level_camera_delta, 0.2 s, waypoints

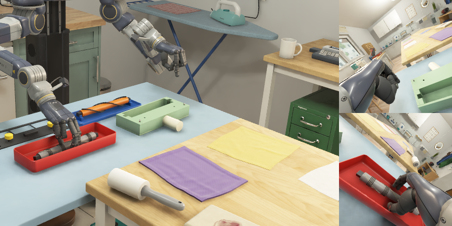R -267 737 1479, 15 98 -14, 76 -21 -62, 46, tips 15 16 125, 24 77 126, 6 77 125, -10 40 65, -22 40 58. L 72 627 1898, 31 87 -37, -73 47 49, 0, tips 21 -44 80, 18 -48 125, 6 -43 74, -10 -40 66, -23 -38 60. Base. Camera 768, 3 38 92, 100 -7 0

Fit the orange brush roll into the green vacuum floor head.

R500488500500500500501t500500500i500500500m500499500r500500500l500500500 L500500500500500500500t500500501i500500500m500500501r500500500l500500500 B500500500
